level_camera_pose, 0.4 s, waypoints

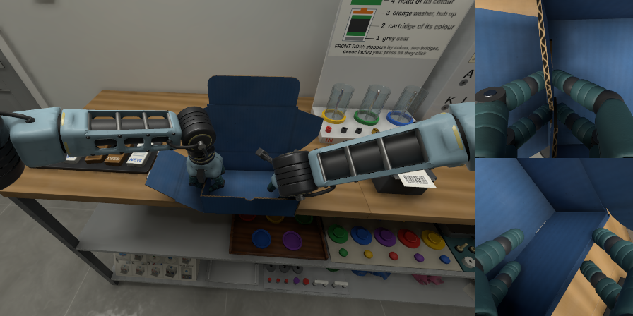R 137 450 394, 18 75 63, 59 -60 54, 62, tips 18 -35 131, 19 43 130, -19 35 131, -19 -43 131. L -76 478 397, 2 98 21, 100 0 -8, 0, tips 19 3 130, 19 -9 130, -19 -6 129, -19 7 130. Base. Camera 1350, 0 70 72, 100 0 0
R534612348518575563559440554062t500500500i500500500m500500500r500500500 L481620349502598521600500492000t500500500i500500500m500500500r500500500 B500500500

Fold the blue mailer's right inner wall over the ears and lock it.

R535615349518576562559441555050t500499500i500483501m500501500r500503500 L481620349501598521600500492000t499478486i500535476m500528481r500468477
